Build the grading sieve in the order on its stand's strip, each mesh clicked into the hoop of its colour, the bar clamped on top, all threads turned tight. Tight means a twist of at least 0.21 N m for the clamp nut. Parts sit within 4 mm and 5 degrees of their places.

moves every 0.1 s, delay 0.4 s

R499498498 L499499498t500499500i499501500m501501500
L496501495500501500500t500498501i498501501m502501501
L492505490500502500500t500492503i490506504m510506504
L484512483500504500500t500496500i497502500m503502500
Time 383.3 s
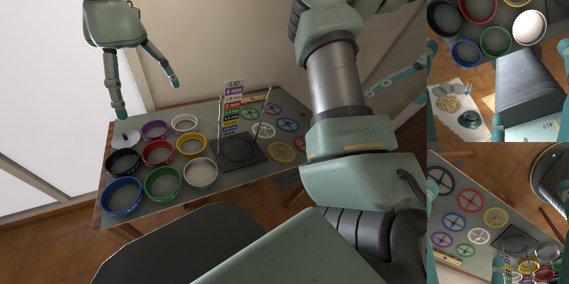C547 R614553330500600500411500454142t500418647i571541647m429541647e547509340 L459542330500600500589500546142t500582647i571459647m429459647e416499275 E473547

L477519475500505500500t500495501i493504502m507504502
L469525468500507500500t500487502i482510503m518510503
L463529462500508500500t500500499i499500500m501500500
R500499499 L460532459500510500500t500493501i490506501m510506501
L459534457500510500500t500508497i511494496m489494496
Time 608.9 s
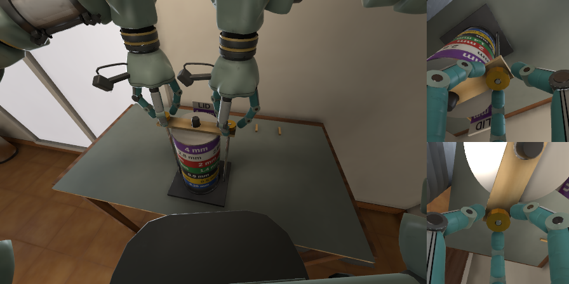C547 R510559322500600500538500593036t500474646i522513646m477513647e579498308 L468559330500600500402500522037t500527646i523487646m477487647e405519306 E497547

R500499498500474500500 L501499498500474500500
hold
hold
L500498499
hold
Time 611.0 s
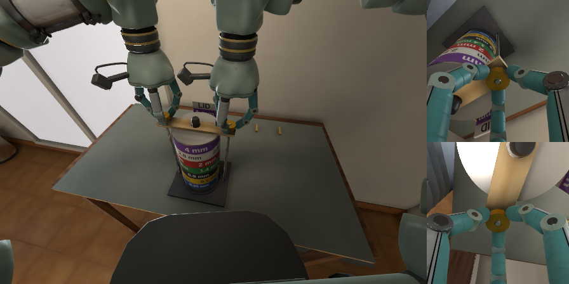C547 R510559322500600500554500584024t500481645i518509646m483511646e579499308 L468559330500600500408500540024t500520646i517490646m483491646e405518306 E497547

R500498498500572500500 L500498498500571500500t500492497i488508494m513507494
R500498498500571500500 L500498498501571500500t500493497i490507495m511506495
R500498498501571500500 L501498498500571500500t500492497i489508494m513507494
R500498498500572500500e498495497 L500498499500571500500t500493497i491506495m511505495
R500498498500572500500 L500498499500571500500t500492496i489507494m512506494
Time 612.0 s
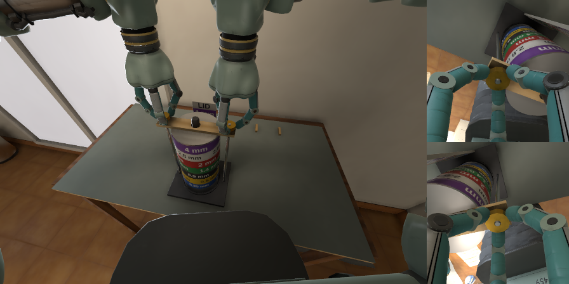C547 R510559322500600500546500411024t500481645i518509646m483510646e578496306 L468560330500600500579500562024t500520646i517490646m483491646e405510301 E497547

R499498499500572500500 L500498499500571499500t500490496i487508493m514507493
R500498499500572500500 L500499499500571500500
R500498499500571500500e496494495 L500499498500571500500t500492496i489507494m512506494
R500498499500571500500 L500499498500571500500t500493497i491506496m511505495
R500498499500572500500t500507497i490496495m509492495 L500498498500571500500
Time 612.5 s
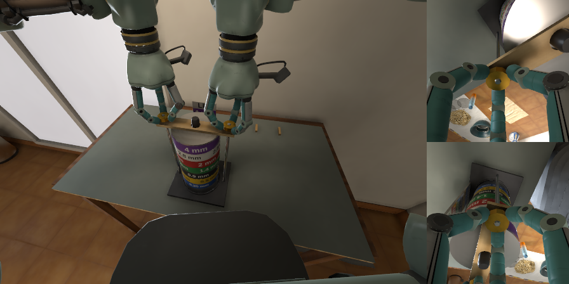C547 R510559322500600500455500410024t500480646i517509646m483510646e578494305 L468560330500600500596500473024t500520646i517490646m483491646e405508300 E497547

R500498499500572500500 L500498499500571500500t500492497i490507495
R500498499500560500500i489496495m510492495 L500499499500559500500i489507494m512506494
R500498499500537500500t500508497 L500499499500537500500t500491496i488508494m513507494
Rt500507497i490496495m509492495 L500498499500517500500
R501498499500505500500
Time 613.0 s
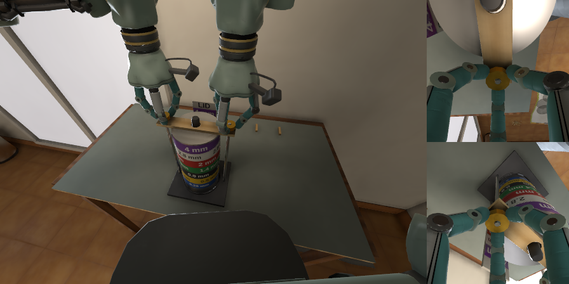C547 R510559322500600500400500493024t500480646i517510646m482510646e577492303 L468559330500600500526500404024t500520646i518490646m483491646e406506299 E497547

Lm512507494
hold
Rt500505498i492497497m507494496 Lt500493497i490505495m509505495
Rt500502499i497499499m503498499 Lt500498499i497502499m503502499
Rt500499500i501500500m499500500 Lt500501500i501500500m499500500
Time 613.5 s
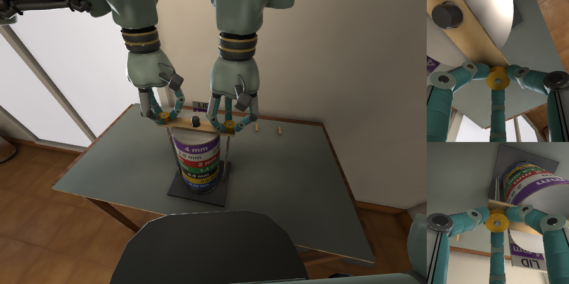C547 R510559322500600500411500545024t500480646i517510646m482510646e577490302 L468559330500600500473500404024t500520646i518491646m483491646e406505299 E497547

Rt500498500i502501500m498501500 Lt500502500i502499500m498499500
R500498499500496500500t500497500i502502500m497501500 L500499498500496500500t500503500i503498500m497498500
R500499499500478500500t500497500i502502500m497501500 L500499498500478500500t500503500
R500499498500458500500 L500499498500457500500m497498500
R500500498500442500500t500498500i502501500m498501500 L500499499500441500500i502499500m497498500
R501499499500436500500m499501500 L501499499500434500500t500501500i501499500
R500499499500434500500t500498500m499501500 L501499499500432500500i501499500
R500499499500434500500 L501499499500431500500e500508505
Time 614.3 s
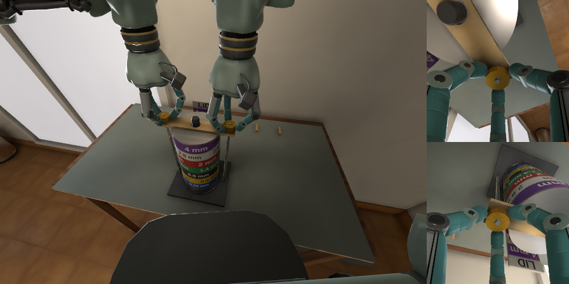C547 R510559322500600500408500539031t500477646i520512646m479511647e577491303 L468559330500600500480500402031t500524646i521489646m480489646e406505299 E497547

R500499499500433500500t500499501i501500501 L500499499500431500500
R500499499500433500500 L500499498500431500500i500499500
R500499499501433500500i501500500 L500498499500431501500
R501499499501434500500e500503503 L500498499500431501500
R501499498500434500500 L501498498500432500500
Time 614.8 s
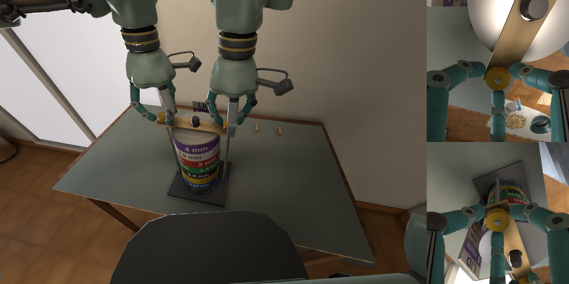C547 R510559322500600499417500445036t500474646i522513646m477513647e577493305 L468559330500600500573499432036t500526646i523487646m477487646e406506300 E497547

R501499498500433500500 L501499498501432500500
R500499499500433500500 L500499498501432500500
R500499499500433500500 L500499499500431500500
R500499499500434500500 L500498499500431500500
R500498499500434500500 L500499499500431500500
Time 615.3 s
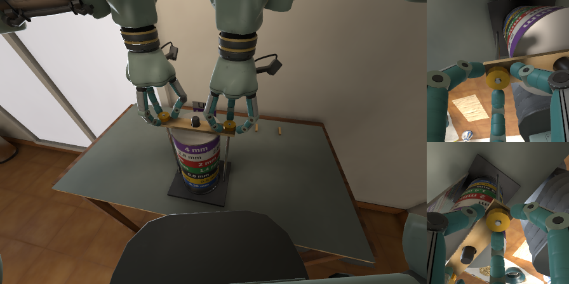C547 R510559322500600500489500401037t500474647i523513647m477513647e578495306 L468559330500600499599500515036t500526646i523487647m477487646e405509301 E497547

R501499499500433500500 L501499499500431500500e502510507
R501499499500433500500 L501499498500431500500
R501499499500433500500 L501499499500431500500
R500499499500434500500 L500499499500432500500
R500499499500434500500 L500499499500432500500
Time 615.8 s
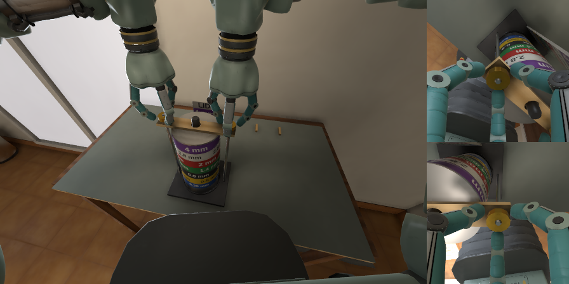C547 R510559322500600500582500443037t500474647i523513646m477513647e578497307 L468559330500600500531500595036t500526646i523487647m477487646e405511302 E497547

R500499499500433500500 L500498499500432500500
R500499499500433500500e499501501 L500499498500431500500
R500499499500433500500 L501498499500431500500
R500498499500434500500 L501499498500431500500
R500498499500437500500 L501499499500435500500
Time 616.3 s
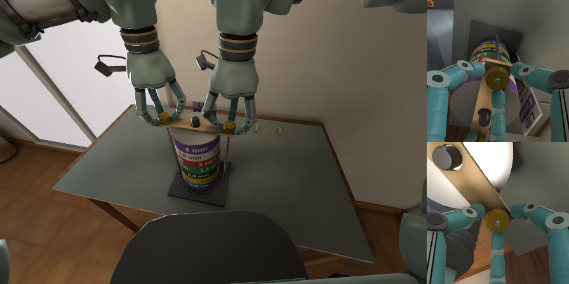C547 R510559322500600500594500535037t500474647i523513646m477513647e579498308 L468559330500600500437500578036t500526646i523487647m477487646e405515304 E497547

R501499499500455500500 L500499499500454500500
R501499499500475500500 L500499499500475500500
hold
R500499498
hold
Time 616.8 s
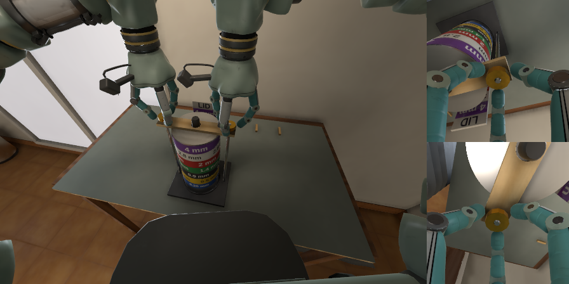C547 R510559322500600500534500594037t500474647i523513646m477513647e579499309 L468559330500600500400500499036t500526646i523487647m477487646e405519306 E497547

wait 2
Rt500505500i496498500m504498500 Lt500497500i497502500m503502500
Rt500513500i490494500m511494500 Lt500489500i490506500m510506500
Rt500513500i490494500m511494500 Li490506500m510506500
R500499499500504500500t500502499i495497500m505497500 L500498498500503500500t500492501
R500499500500520500500t500511493i488493492m513493491 L500499498500521500500t500492495i488507493m512506493
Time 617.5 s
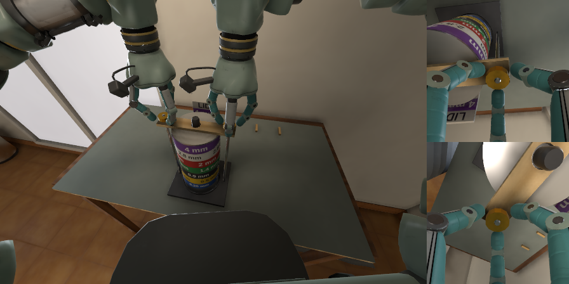C547 R510559322500600500512500599037t500474647i523513646m477513647e579499309 L468559330500600500403500478036t500526646i523487647m477487646e406520307 E497547

R500500500500539500500t500521487i476486483m525485481 L501500499500541500500t500482488i477514482m524513482e500498499
R500499499500553500500t500525486i473486480m528484479 L501500499500556500500t500475483i469520474m533517474
R500498499501559500500t500521489i477489485m523485484 L500498498500562500500t500476485i470519476m532516476
R501498499501560500500t500519490i478492487m521484485 L500498498500564500500i471519477m531514478
R501498499501561500500i478493487 L500497498500564500500
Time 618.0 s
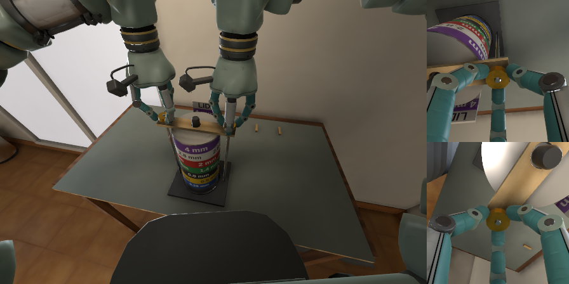C547 R510559322500600500519500598024t500479647i517509647m483510648e579499309 L468559330500600500401500484024t500519648i517489648m482491648e405519306 E497547

R501498499500561500500e499497498 L500498498500564500500
R500498499500561500500t500520490i476493486m522482484 L500497498500564500500
R500498499500561500500t500523488i473491483m525481481 L500497498500565500500
R500498498501561500500t500525485i470489480m528479477 L500498498500565500500
R500498498501561500500t500519490i476493487m522482484 L500498498500565500500
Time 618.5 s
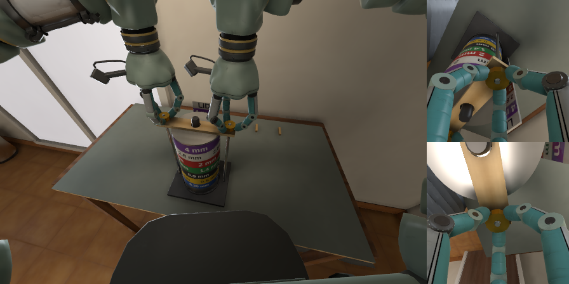C547 R510559322500600500584500554022t500481646i517506645m484511646e579499308 L468560330500600500424500565022t500518645i516489646m483493646e405516305 E497547

R500498498501559500500t500518491i478494488m521482485 L500498498501563500500t500477487i472521477m532513478
R500498498500552500500i477494487 L500497498501555500500
R500498498500544500500 L500497498500546500500
R500498498500538500500 L499497499500539500500
R500498498500535500500t500520489i474492484m523480482 L499498499500537500500
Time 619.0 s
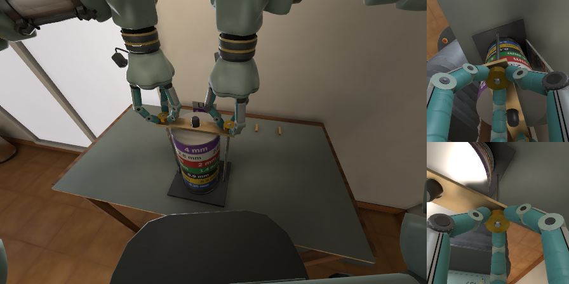C547 R510560322500600500597500477022t500481646i516507645m484511646e578497307 L468560330500600500498500600022t500518645i516489646m483493646e405512303 E497547

R500498498500534500500t500523487i471490481m526478478 L499498499500536500500m532512478
R500498498500534500500t500525485i468489478m529476475e498497498 L500497499500536500500
R499498499500534500500 L500497499500536500500
R499497499500534500500 L499497499500536499500
R499497499500533500500i468490479 L499497499500536499500
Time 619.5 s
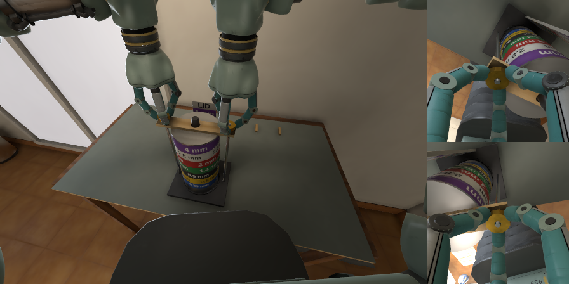C547 R510560322500600500556500417022t500481646i517508645m483511646e578497307 L468560330500600500569500572022t500518645i516490646m483493646e405510301 E497547

R499497498501533500500 L499497499500536499500i472522477m533511478
R499497499501534500500 L500497499501536500500
R499497499500534500500 L500497499501536500500
R499497499500534500500 L500497499501536500500
R499497499500534500500i468491479m528475475 L500497499500536500500
